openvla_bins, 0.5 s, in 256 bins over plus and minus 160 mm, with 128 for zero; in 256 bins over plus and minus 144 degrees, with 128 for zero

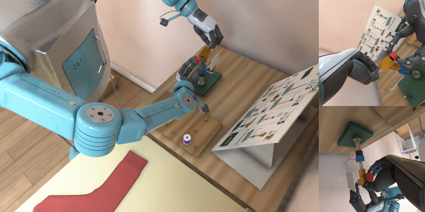R 142 -163 803, 60 -79 16, -46 -17 87, 27, tips 15 26 124, 24 68 125, 6 68 126. L 191 -232 810, 44 46 77, -67 -40 62, 12, tips 16 -32 124, 24 -59 126, 6 -59 125. Base. Camera 1507, -7 -60 -79

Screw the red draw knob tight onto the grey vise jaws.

128 128 128 132 123 129 24 128 135 126 127 124 127 128 124 127 128 128 128 128 128 128 0 128 128 128 128 128 128 128 128 128 128 128 128
